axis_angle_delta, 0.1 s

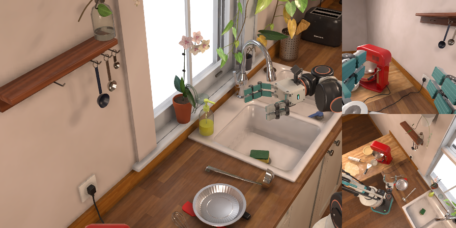R 253 -310 593, 96 26 -7, 25 -96 -11, 120. Camera 630 764 1386, -8 -80 -59, -99 14 -5

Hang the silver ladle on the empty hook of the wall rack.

position: 0.2 -0.7 -1.4; rotation: 0.27 0.79 0.55 0.9
